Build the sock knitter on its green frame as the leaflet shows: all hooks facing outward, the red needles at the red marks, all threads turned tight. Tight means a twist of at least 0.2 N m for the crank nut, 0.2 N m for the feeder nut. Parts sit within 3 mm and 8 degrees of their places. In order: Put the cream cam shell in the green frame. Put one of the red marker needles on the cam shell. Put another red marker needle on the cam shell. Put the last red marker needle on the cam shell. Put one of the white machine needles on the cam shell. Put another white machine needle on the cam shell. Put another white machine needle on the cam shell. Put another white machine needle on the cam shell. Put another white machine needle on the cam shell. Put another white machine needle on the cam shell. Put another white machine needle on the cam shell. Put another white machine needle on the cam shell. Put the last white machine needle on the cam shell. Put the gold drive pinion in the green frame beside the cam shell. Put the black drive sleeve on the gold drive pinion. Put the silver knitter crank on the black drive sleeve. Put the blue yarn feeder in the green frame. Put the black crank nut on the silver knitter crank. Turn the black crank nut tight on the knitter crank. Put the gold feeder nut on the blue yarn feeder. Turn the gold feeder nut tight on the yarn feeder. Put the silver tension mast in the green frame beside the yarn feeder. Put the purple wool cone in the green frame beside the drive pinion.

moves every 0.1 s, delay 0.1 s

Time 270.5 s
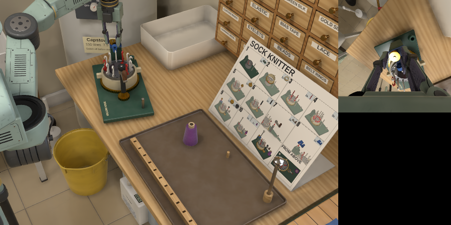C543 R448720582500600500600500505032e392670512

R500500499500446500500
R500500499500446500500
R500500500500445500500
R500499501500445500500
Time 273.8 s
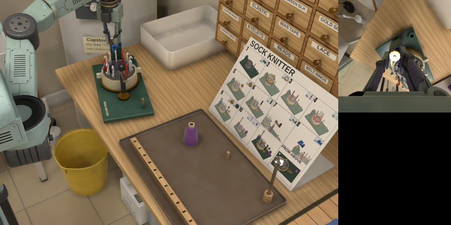C543 R448720582500600500596500472023e392671512

R501500501500500500509
hold
hold
R501500500500496500500
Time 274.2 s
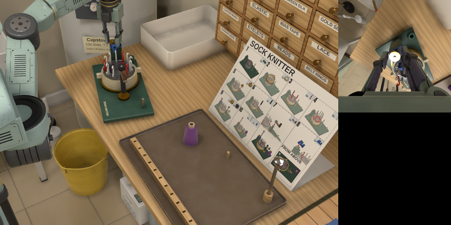C543 R448720582500600500596500472032e392671512

R500500500500477500500
R500500500500457500500
R500500500500447500500
R500500499500445500500
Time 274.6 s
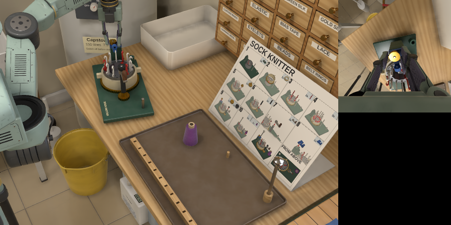C543 R448720582500600500597500525032e393669511

R500500500500445500500
R500500500500445500500
R501499500500444500500
R500500500500445500500
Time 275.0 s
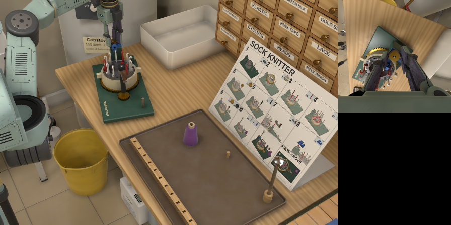C543 R448720582500600500549500587032e393666511

R500500500500444500500
R500500500500445500500
R500500500500445500500
R500500500500448500468
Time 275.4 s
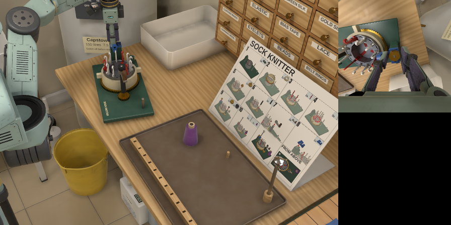C543 R448720582500600500469500595032e395663510

R500499500500467500500
hold
R499501500500498500500
hold
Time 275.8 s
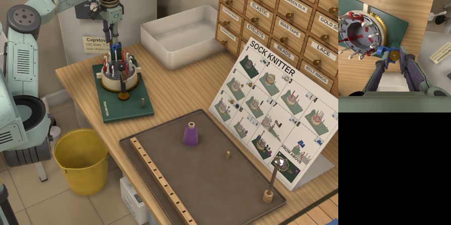C543 R448720582500600500443500582023e395662509

hold
hold
hold
R500501500500504500500
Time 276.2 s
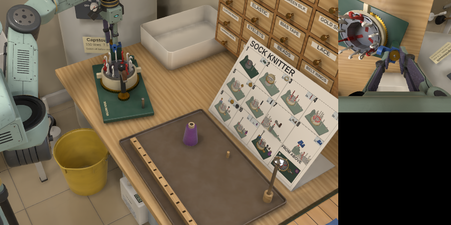C543 R448720582500600500443500582023e395662509

R500501500500523500500
R500501500500544500500
R499501500500553500500
R499501500500555500500
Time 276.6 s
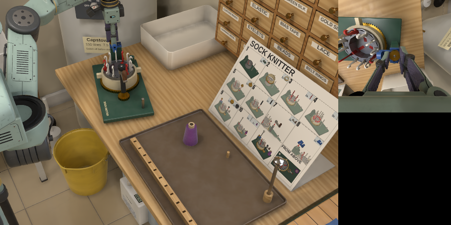C543 R448720582500600500492500600023e394664510

R499501500500556500500
R500501500500557500500
R500501501500556500500
R500501501500556500500
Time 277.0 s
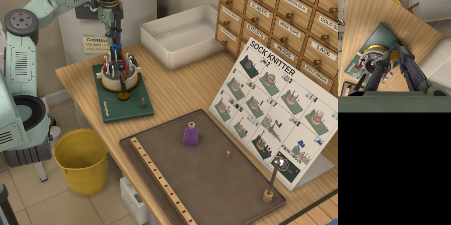C543 R448720582500600500567500574023e393667511

R500501501500556500500
R500501501500556500500
R500501501500556500500
R500501501500553500500
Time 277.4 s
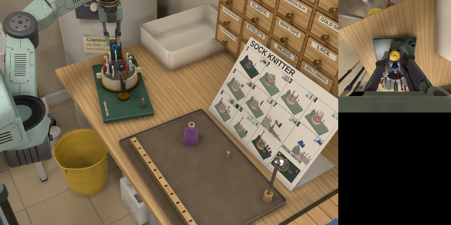C543 R448720582500600500599500512023e392669511

R500501501500534500500
hold
hold
R501501501500501500500
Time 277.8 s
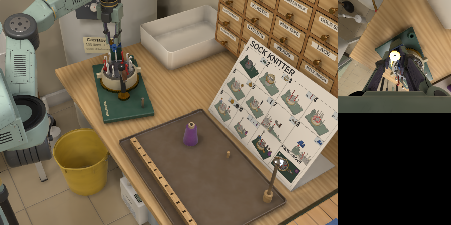C543 R448720582500600500596500472023e392671512

hold
hold
R501501501500500500510
R501501501500500500508
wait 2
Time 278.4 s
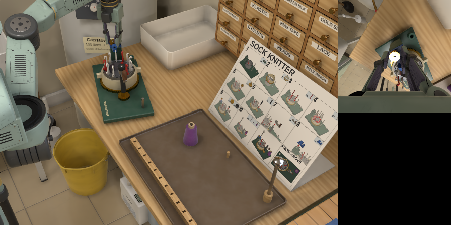C543 R448720582500600500596500472031e392671512

R500499500500497500500
R500499500500478500500
R500500500500457500500
R500500500500446500500
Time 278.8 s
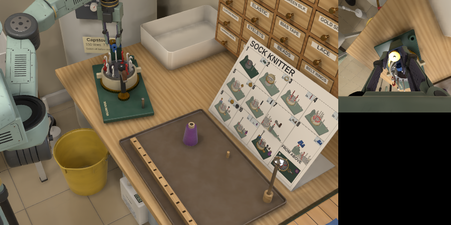C543 R448720582500600500600500504031e393670512

R500500500500445500500
R500500500500444500500
R500500500500445500500
R500499500500445500500
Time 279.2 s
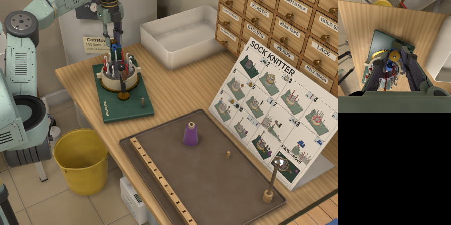C543 R448720582500600500565500576031e393667511

R500500500500445500500
R500500500500444500500
R500500500500444500500
R500500500500444500500
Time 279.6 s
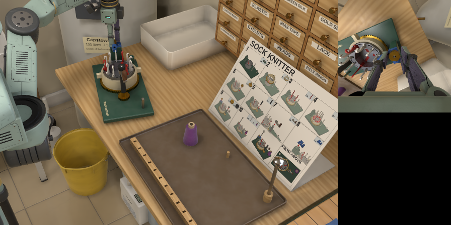C543 R448720582500600500488500599031e394664510

R500500500500449500469
R500500500500467500500
R500500500500489500500
hold
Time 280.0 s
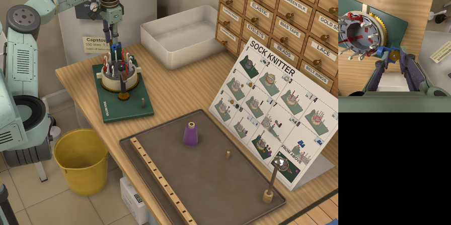C543 R448720582500600500443500582024e395662509

hold
hold
R500500500500504500500
R500500500500523500500
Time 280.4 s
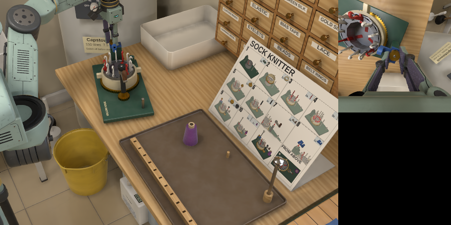C543 R448720582500600500445500583023e395662509

R500500500500543500500
R500500500500553500500
R499500500500554500500
R499500500500556500500
